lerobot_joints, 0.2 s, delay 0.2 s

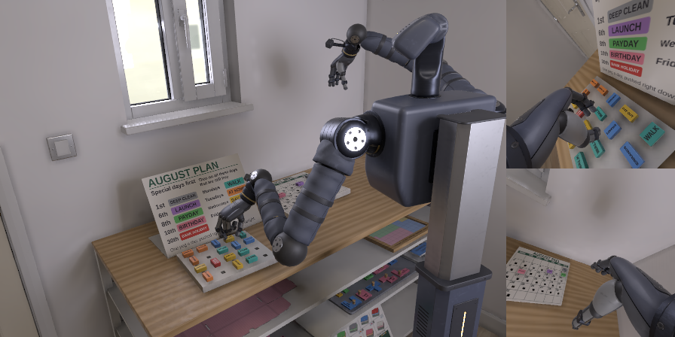R joints 108 18 -72 77 -110 97 -126, 614 -55 516, 0 0 -100, 100 0 0, 96, tips 15 -12 123, 21 106 124, 4 106 125, -13 107 122, -28 104 102. L joints -10 32 11 119 -8 -109 81, 352 497 89, 0 6 -100, 0 -100 -6, 30, tips 14 -25 124, 24 -69 125, 6 -69 125, -10 -41 66, -22 -40 59. Torso joints 765. Base. Camera -792 725 745, 90 -26 -34, -29 -95 -6
{"right_j1.pos": 108.1, "right_j2.pos": 18.2, "right_j3.pos": -72.1, "right_j4.pos": 76.7, "right_j5.pos": -110.2, "right_j6.pos": 96.8, "right_j7.pos": -125.5, "right_grip.pos": 100, "right_thumb_x.pos": 15.0, "right_thumb_y.pos": -12.0, "right_thumb_z.pos": 123.1, "right_index_x.pos": 21.1, "right_index_y.pos": 105.6, "right_index_z.pos": 124.2, "right_middle_x.pos": 4.0, "right_middle_y.pos": 106.2, "right_middle_z.pos": 125.3, "right_ring_x.pos": -12.5, "right_ring_y.pos": 106.7, "right_ring_z.pos": 121.6, "right_little_x.pos": -28.1, "right_little_y.pos": 104.4, "right_little_z.pos": 102.2, "left_j1.pos": -10.2, "left_j2.pos": 31.7, "left_j3.pos": 11.4, "left_j4.pos": 118.6, "left_j5.pos": -7.9, "left_j6.pos": -108.8, "left_j7.pos": 81.3, "left_grip.pos": 31, "left_thumb_x.pos": 14.3, "left_thumb_y.pos": -24.6, "left_thumb_z.pos": 123.9, "left_index_x.pos": 23.9, "left_index_y.pos": -69.1, "left_index_z.pos": 124.8, "left_middle_x.pos": 5.9, "left_middle_y.pos": -69.3, "left_middle_z.pos": 125.2, "left_ring_x.pos": -9.6, "left_ring_y.pos": -40.7, "left_ring_z.pos": 65.6, "left_little_x.pos": -21.8, "left_little_y.pos": -39.5, "left_little_z.pos": 59.5, "t1.pos": 764.9, "forward.pos": 0.0, "left.pos": 0.0, "turn_left.pos": 0.0}

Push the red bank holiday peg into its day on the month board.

{"right_j1.pos": 108.2, "right_j2.pos": 18.3, "right_j3.pos": -72.1, "right_j4.pos": 76.7, "right_j5.pos": -110.2, "right_j6.pos": 96.8, "right_j7.pos": -125.6, "right_grip.pos": 100, "right_thumb_x.pos": 14.9, "right_thumb_y.pos": -11.9, "right_thumb_z.pos": 123.1, "right_index_x.pos": 21.1, "right_index_y.pos": 105.6, "right_index_z.pos": 124.3, "right_middle_x.pos": 3.9, "right_middle_y.pos": 106.2, "right_middle_z.pos": 125.3, "right_ring_x.pos": -12.6, "right_ring_y.pos": 106.7, "right_ring_z.pos": 121.6, "right_little_x.pos": -28.2, "right_little_y.pos": 104.3, "right_little_z.pos": 102.2, "left_j1.pos": -16.6, "left_j2.pos": 31.1, "left_j3.pos": 22.9, "left_j4.pos": 114.5, "left_j5.pos": -6.7, "left_j6.pos": -106.5, "left_j7.pos": 84.4, "left_grip.pos": 31, "left_thumb_x.pos": 14.5, "left_thumb_y.pos": -24.2, "left_thumb_z.pos": 124.0, "left_index_x.pos": 23.9, "left_index_y.pos": -69.2, "left_index_z.pos": 124.8, "left_middle_x.pos": 5.9, "left_middle_y.pos": -69.3, "left_middle_z.pos": 125.2, "left_ring_x.pos": -9.6, "left_ring_y.pos": -40.7, "left_ring_z.pos": 65.7, "left_little_x.pos": -21.7, "left_little_y.pos": -39.5, "left_little_z.pos": 59.6, "t1.pos": 764.7, "forward.pos": 0.0, "left.pos": 0.0, "turn_left.pos": 0.0}
